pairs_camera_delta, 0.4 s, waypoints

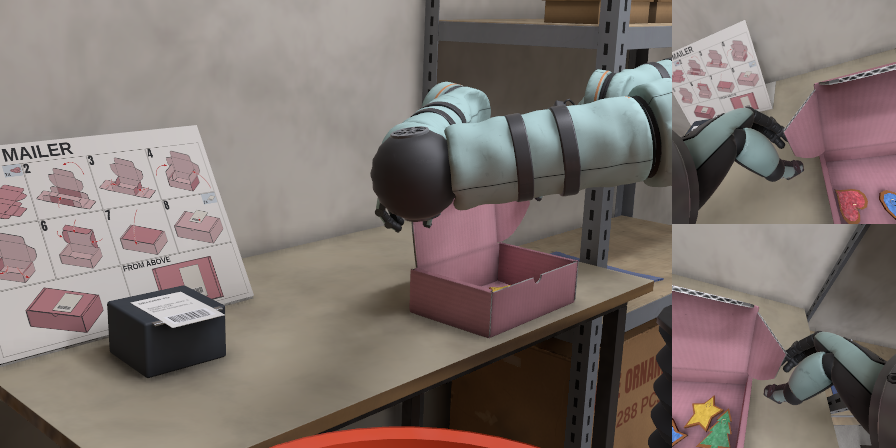R 330 -53 1488, -35 94 2, -30 -13 95, 30, tips 12 18 105, 18 61 106, 3 61 105. L 111 -5 1291, 23 81 53, 92 -1 -39, 30, tips 12 -18 104, 18 -61 106, 3 -61 106. Base. Camera 471, 1 -97 -25

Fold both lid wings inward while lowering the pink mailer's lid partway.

R: position x=+0 y=+1 z=+15 rotation rx=+2.6 ry=-14.4 rz=-2.8 grip=+5 thumb thumb_x=+0 thumb_y=-3 thumb_z=+0 index index_x=+0 index_y=+3 index_z=+0 middle middle_x=+0 middle_y=+3 middle_z=+0 | L: position x=-15 y=+4 z=+2 rotation rx=+1.3 ry=+13.6 rz=+5.9 grip=+6 thumb thumb_x=+0 thumb_y=+3 thumb_z=+0 index index_x=+0 index_y=-3 index_z=+0 middle middle_x=+0 middle_y=-3 middle_z=+0 | base forward=+0 left=+0 turn_left=+0.0
